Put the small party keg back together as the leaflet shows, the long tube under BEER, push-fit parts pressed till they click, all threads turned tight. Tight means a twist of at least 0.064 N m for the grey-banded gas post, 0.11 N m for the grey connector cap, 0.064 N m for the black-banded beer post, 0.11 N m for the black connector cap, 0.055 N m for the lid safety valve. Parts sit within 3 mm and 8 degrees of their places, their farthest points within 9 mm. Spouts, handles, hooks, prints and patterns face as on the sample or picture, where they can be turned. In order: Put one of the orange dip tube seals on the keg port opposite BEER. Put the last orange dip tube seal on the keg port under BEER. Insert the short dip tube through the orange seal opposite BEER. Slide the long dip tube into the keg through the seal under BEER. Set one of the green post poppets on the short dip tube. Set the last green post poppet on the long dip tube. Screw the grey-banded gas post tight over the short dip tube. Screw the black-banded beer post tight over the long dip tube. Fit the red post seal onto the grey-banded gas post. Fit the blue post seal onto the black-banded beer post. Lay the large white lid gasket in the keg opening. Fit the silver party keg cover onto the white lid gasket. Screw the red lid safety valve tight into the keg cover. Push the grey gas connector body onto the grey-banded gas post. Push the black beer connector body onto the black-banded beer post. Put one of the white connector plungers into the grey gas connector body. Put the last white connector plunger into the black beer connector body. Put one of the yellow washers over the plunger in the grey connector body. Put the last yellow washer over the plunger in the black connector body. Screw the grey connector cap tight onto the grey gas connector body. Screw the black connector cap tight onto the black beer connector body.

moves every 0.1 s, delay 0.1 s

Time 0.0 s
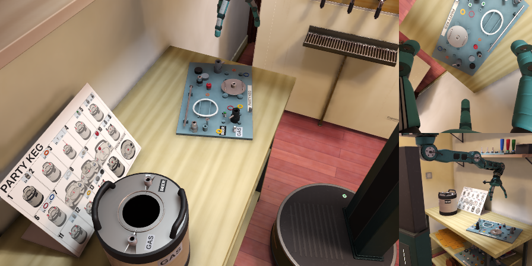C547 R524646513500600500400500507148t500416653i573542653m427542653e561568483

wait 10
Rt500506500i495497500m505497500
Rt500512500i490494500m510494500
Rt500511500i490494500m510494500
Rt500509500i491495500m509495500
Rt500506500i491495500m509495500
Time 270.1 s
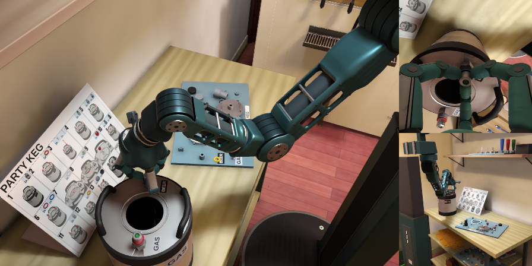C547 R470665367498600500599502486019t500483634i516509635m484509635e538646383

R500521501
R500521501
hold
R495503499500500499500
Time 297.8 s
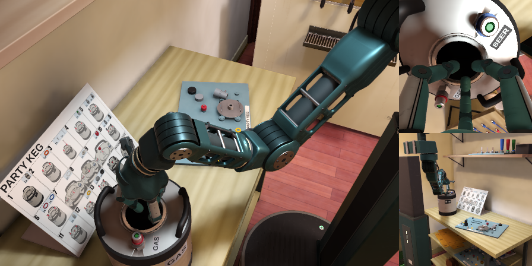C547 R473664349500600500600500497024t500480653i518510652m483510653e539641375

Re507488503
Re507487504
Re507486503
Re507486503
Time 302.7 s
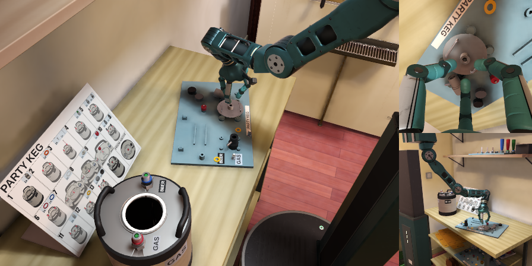C547 R527707488500600499401500484033t500475653i521512652m478513653e554629441

hold
R500500499
R500502499t500501500i499500500m501499500
R500510498501500500500
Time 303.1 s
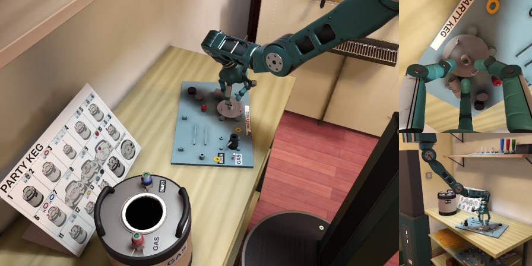C547 R527707488500600500401500483033t500475653i521512652m478512653e554629441

R499518498
R500520498
R500517500
R500510500
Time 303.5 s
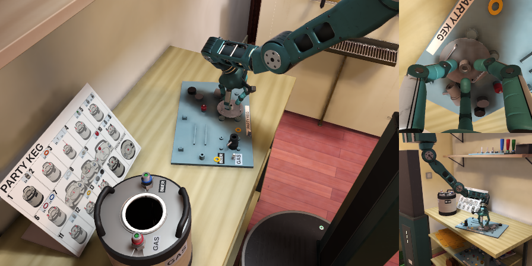C547 R527714487500600500401500483032t500476653i521512652m479512653e551626443

hold
hold
hold
Rt500503500i498499500m503498500
Rt500505500i496498500m505497500
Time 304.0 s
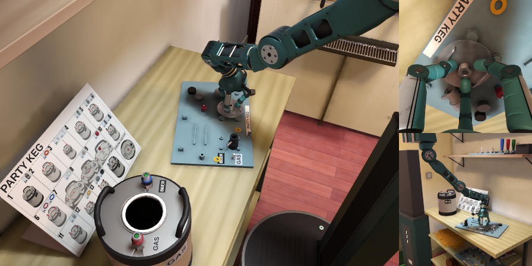C547 R527715487500600500401500483031t500476653i521512652m480512653e551625444

Rt500505500i496498500
Rt500505500i496497500m505497500
Rt500505500i496497500m505497500
Rt500503500i496497500m501499500
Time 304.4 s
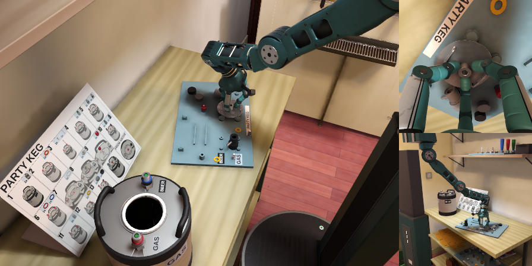C547 R527715487500600500401500483020t500482653i516509653m484509653e551625444

R500500500t500500499i495497500m500500499
Rt500505498i496498498m507496497
Rt500511496i490494494m515491493
Rt500514494i487492492m518490491
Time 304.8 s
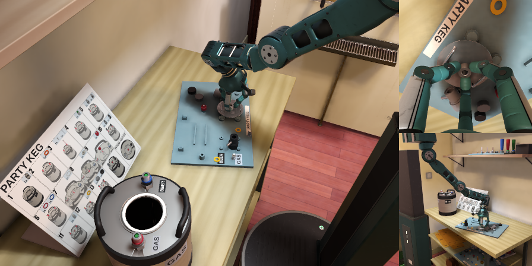C547 R527715487500600500401500483016t500483653i514508653m486508653e551625444

Ri487492492
hold
hold
R500499500
R500497500e501498500
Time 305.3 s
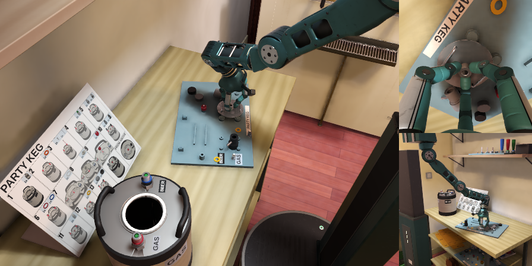C547 R527715487500600501401500483015t500484653i513508652m486508653e551625444

R500496500e501497500
Re500497500
hold
hold
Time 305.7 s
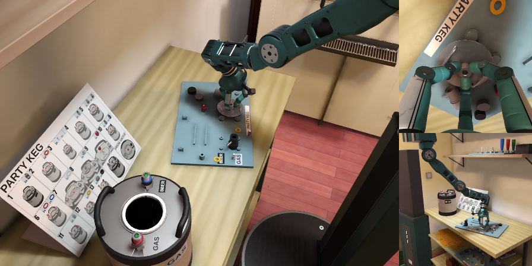C547 R527715487500600500401500483015t500484653i513508652m486508653e551625444

R495490498500497500500
R489480495500493500500
R479476488500486500500
R470476482500479500500t500513493i487492492m517489490
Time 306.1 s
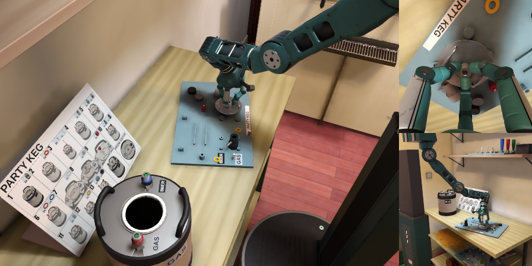C547 R523708485500600500404500474015t500484653i513508652m486508653e552628439

R464477477500475500500t500515492i485491490m519488488
R461477474500473500500t500516491i483490489m521487486
R461477471500472500500t500517491i482490489m522486486
R462476470500471500500m521486486
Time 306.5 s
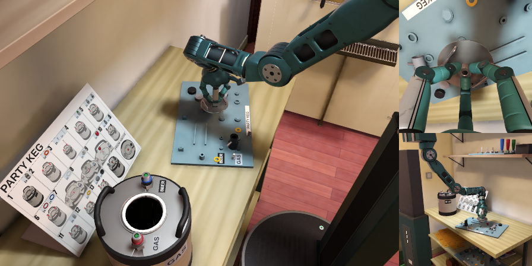C547 R508699475500600501420501440015t500484652i513507651m486508653e549631430

R464475468500471500500m521486486
R465475467500472500500m521486486
R466475464499472501500m521486486
R467475463499472501500m521486486
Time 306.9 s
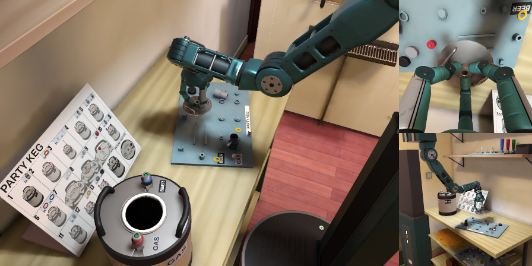C547 R493689461500600501450501413015t500484652i513507651m486508653e546631421

R469475460500471500500m521486486
R471475459500472500500m521486486
R473475457500472500500m521485486
R474475456499472500500m521485486
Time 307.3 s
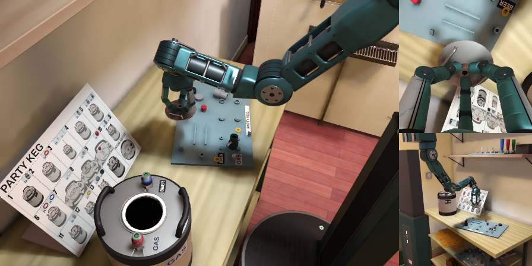C547 R481679444500600501488501401015t500484652i513507651m486508653e543631413

R475474454499471500500m521485486
R477474453500472501500m521485486
R480473452500472501500m521485486
R482474451500472500500m521485486
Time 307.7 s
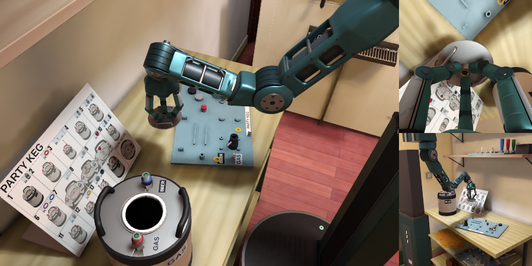C547 R472668425500600501528501404015t500484652i513507651m486508653e541630405

R484473449499471500500m521485486
R486473448499471500500m521485486
R489473447499472500500m521485486
R491473447500472500500m521485486
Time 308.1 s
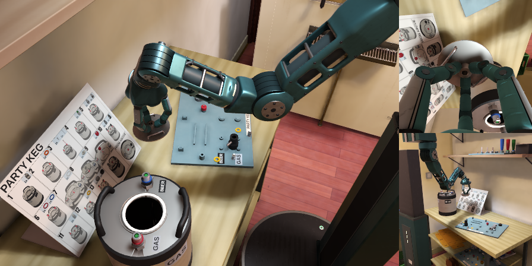C547 R467658403500600500564500423015t500484652i513507651m486508653e538627397

R494473446500472500500m521485486
R496474445500472500500m521484486
R498480444499472500500m521484486
R501487444499472500500m521484486
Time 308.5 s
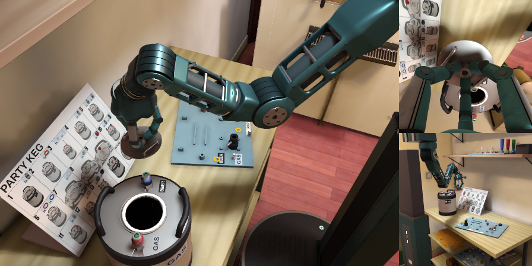C547 R465648381500600501589501455015t500484652i513507651m486508653e536624388

R504494444499472500500m520484486
R506500444499472500500m520484486
R507510448500474500500m520484486
R508517455500477500500m520484486
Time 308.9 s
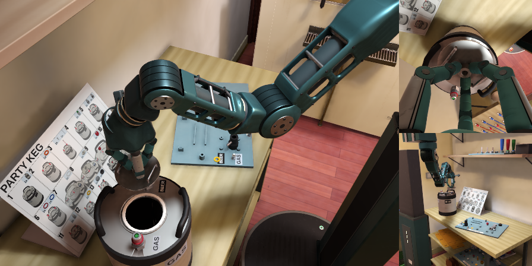C547 R467648358500600501600500492015t500484652i513507651m486508653e537623380

R507522468499484500500i483491490m520484486
R505522481499490500500t499517491m520484485
R502514493t499517491m520484485
R501505499t499517491m520484486
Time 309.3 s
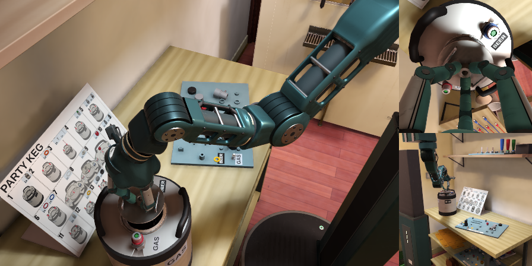C547 R470656348500600501600500509015t500484652i513507652m486508653e541625378

R500500501t499517491m520484486
Rt499517491m520484486
R500500500t499517491m520484486
R500507500498497501500t499517491m520484486
R500515501497494501500t499517491m520484486
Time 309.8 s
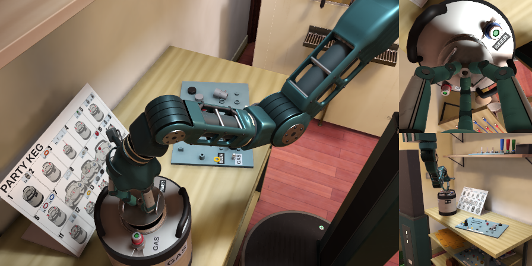C547 R469656348500600500600500509015t500484652i513507652m486508653e542626378

R500517502t499517491m520483486
R500513501t499517491m520483486
R500507500t499517491m520483486
Rt499517491m520483486
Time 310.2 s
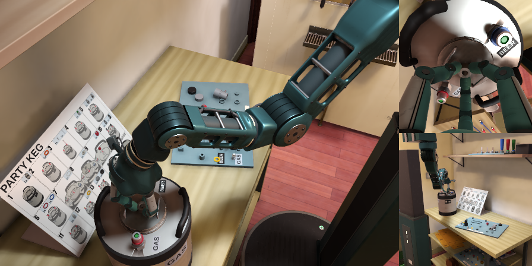C547 R469663349499600497599501514015t500484652i513507652m486508653e543628380

R500500500500500501500t499517491m520483485
Rt499517491m520483485
Rt499517491m520483485
Rt499517491i484491491m520483486
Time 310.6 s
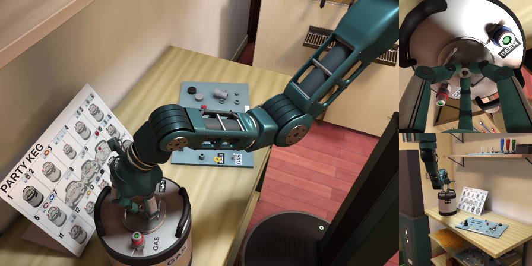C547 R469663349498600497599502514015t500484652i513507652m486508653e544628380

R500502500t499517491m520483486
R500504500t499517492m520483486
R500507500t499517491m520483485
R500509500t499517491m520483485
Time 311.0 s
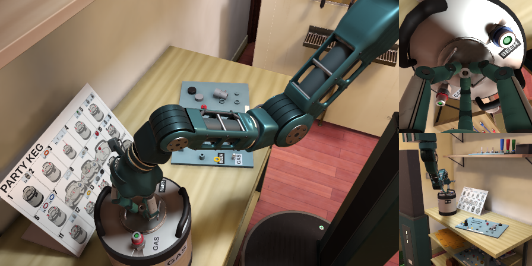C547 R469663349498600497599503514015t500484652i513507652m486508653e544628380

R500512500t499517491m519483486
R500514500t499517491m519483486
R500517500i481489488m521488487
R500520500
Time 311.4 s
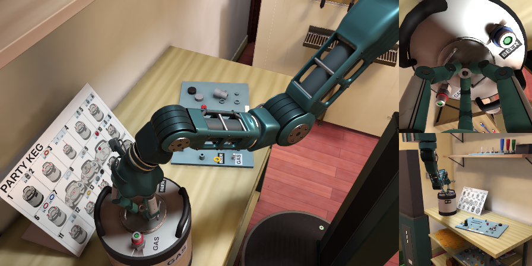C547 R469664349497600497599504514015t500484652i513507651m486508652e544628380

R500522500
R500524500
R499524500
hold
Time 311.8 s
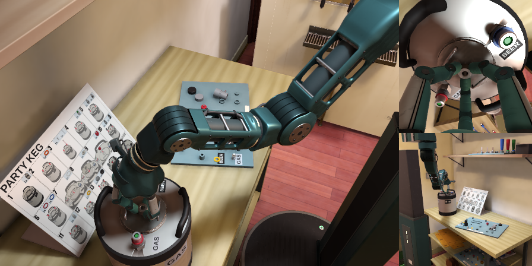C547 R470664349496600496599505514015t500484652i513507651m486508651e544628380

hold
R499520500
R500516500
R499513500
R500509500
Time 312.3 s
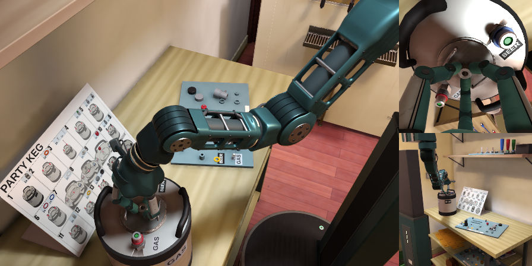C547 R469664349497600496599504514015t500484652i513507651m486508651e544628380

R500505500
R500502500
R500498500
R500495500
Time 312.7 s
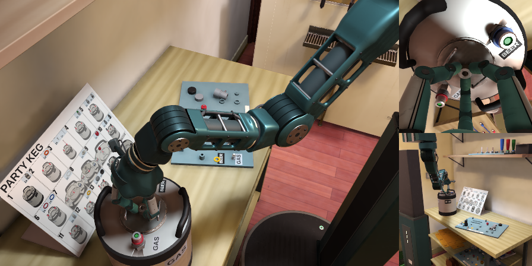C547 R469664349498600497599502514015t500484652i513507651m486508652e544628380

R500495500
hold
hold
Rt500509496i490494495m512493494
Rt500501500i499500500m501500500
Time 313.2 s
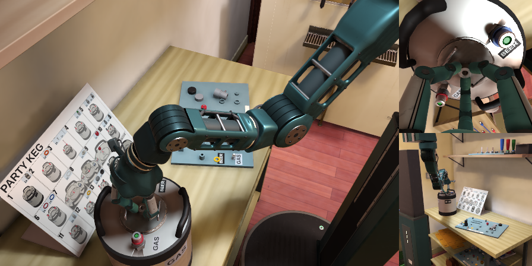C547 R469663349499600498599502514015t500484652i513507651m486508652e544628380

Rt500499500i501500500m499500500
Rt500499499i501501499m499501499
Rt500498499i501501499m499501499
Rt500497500i501501499m498501499
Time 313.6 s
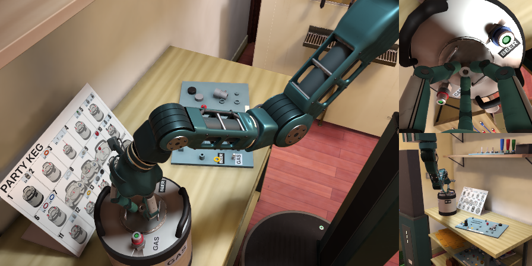C547 R469662349498600497599502514020t500482652i515509652m483510653e544628380

Rt500494500i506503500m495503500
Rt500494500
Ri505503501
hold
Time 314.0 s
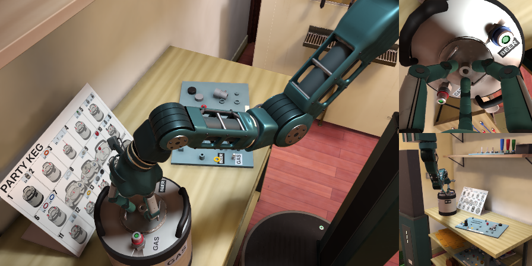C547 R469662349498600497599502514031t500476652i520511652m479512653e544628380

hold
hold
R500494500
R500483500
R500473500
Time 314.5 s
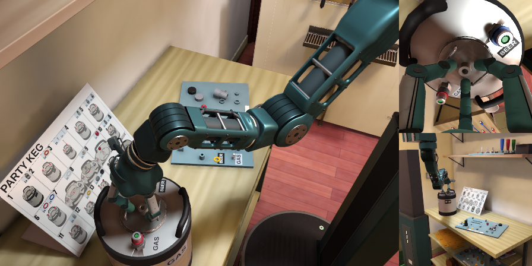C547 R469661349498600497599502514034t500475652i521512652m478513653e543627380

R500469500
R500475500
R500487500
hold
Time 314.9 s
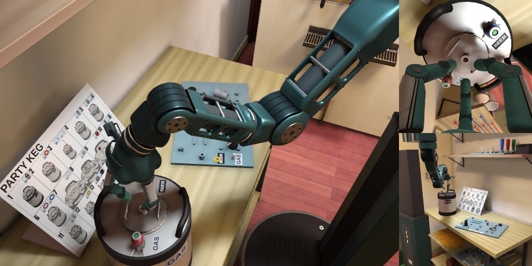C547 R469650349498600497599502514034t500475652i521512652m478513653e540624378

hold
Rt500499501m499500500
Rt500491503i508505502m492504502
Rt500474505i524514505m476514505
Rt500455503i540523503m460523503
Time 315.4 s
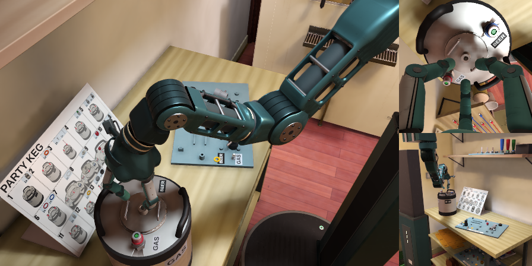C547 R469650349498600497599502514055t500463656i530518655m469518656e540624378

Rt500455498i542524498m458524498
Ri529517495m471517495
Rt500484495m486508495
hold
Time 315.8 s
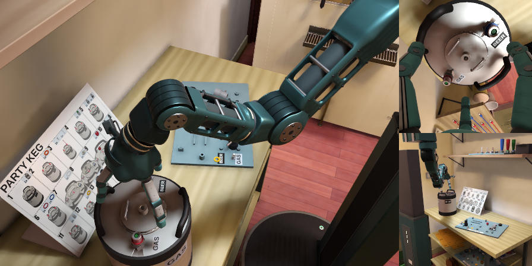C547 R469650349498600497599502514148t500418654i571541654m428541654e540624378

Rt500496499
Rt500499500
R499499502t500507501i498499500m502499500
R497494508500502500500t500514500i493496500m507496500
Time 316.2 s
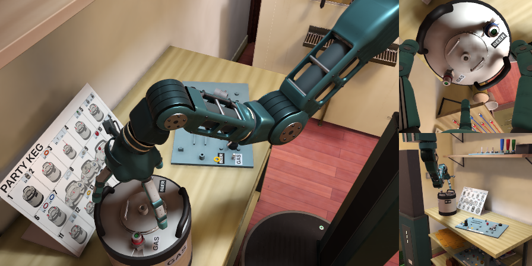C547 R469650349498600497599502514148t500417653i572542653m428542653e540624378

R494491518500505500500i490494500m510494500
R490496534500510500500t500508499i491495499m510494499
R488506548500513499500t500505499i492495499m509495499
R488512558500516499500t500505500i491495500m510494500
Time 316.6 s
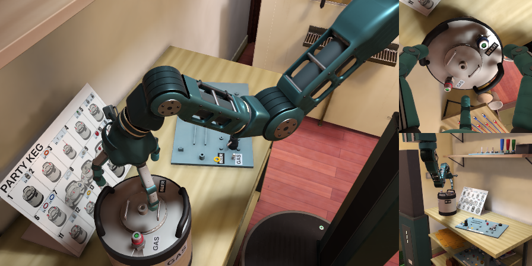C547 R466649361498600498600502502122t500431652i560535653m440534652e538624383

R489514563500517500500t500505500i490494500m511494500
R492514564501518500500t500506500i490494500m511494500
R495514564501518500500t500508500i490494500m511494500
R498517563501518499500t500508500i490494500m511494500
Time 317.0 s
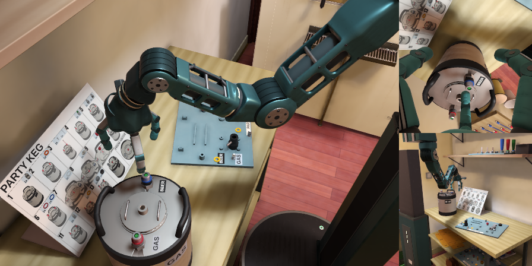C547 R462655387498600498597501478098t500438652i548528653m453527652e538627394

R501521562501518499500t500508500i490494499m511494497
R504524560501517500500t500508500i490494494m510494492
R507527560501516500500t500509500i490494489m510494487
R510529559500516500500t500510500i489494486m510494488
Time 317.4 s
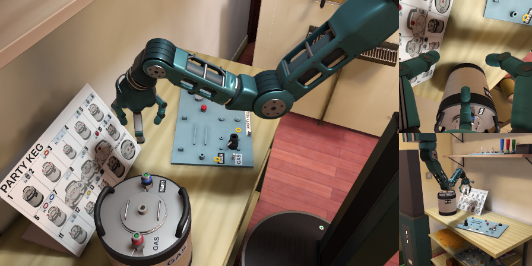C547 R463664412499600499589500455069t500449652i534520647m468519644e541630404

R513529558500517500500t500512494i490494490m510494492
R516529557501517500500t500512490i490494495m508495497
R518529556501517500500t500512486i497498498m502499499
R520528554501517500500t500511490i496498499m503498500
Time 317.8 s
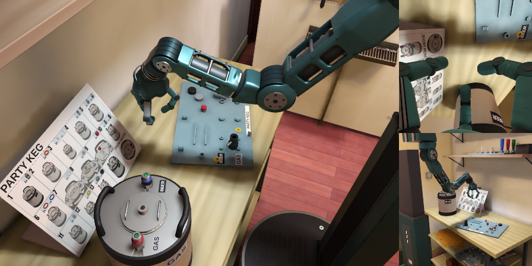C547 R468676436499600499576500435042t500465642i523513637m477513637e546633412

R523528554501517500500t500509495
R526529553501517499500t500507498
R529529552501517499500t500498502m502499499
R531528550500517500500t500497501i494497498m506497497
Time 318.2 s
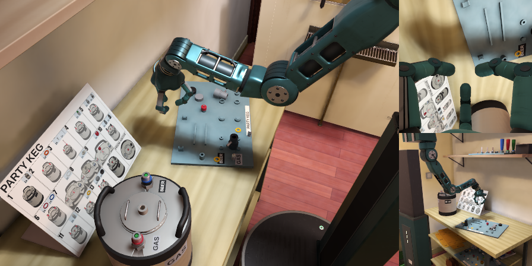C547 R478688458500600500558500418034t500473637i521512636m479512637e550634420

R534529549500517500500t500503499i499500500m500500499
R536529547501517500500t500505498
R537528544501517499500m497502501
R536528540501516499500
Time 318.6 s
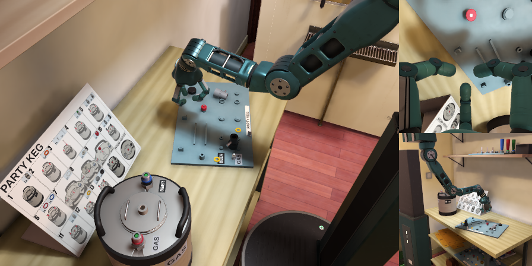C547 R493700477500600499536499407031t500476636i520512636m480512636e555635427

R533527534501514500500
R523528522501509500500
R512526511501505500500
R503517503
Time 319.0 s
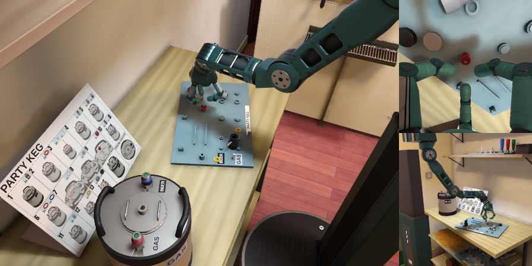C547 R502711488500600500522500403031t500476636i520512636m479512636e556633432

hold
R499500499500500500500
hold
hold
R501509500
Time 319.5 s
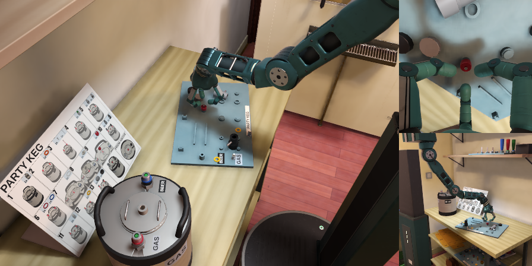C547 R502713488500600500522500402031t500476636i520512636m479512636e555633432

R501519500
R500521500
R499516501
R500510500
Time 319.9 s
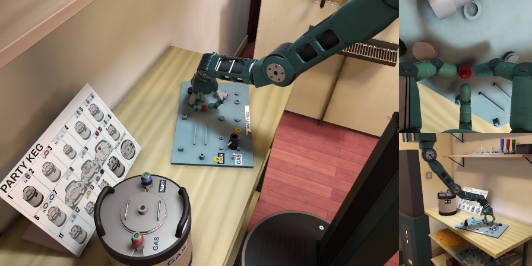C547 R503719488500600500522500402031t500476636i520512636m479512636e551630435

hold
hold
hold
hold
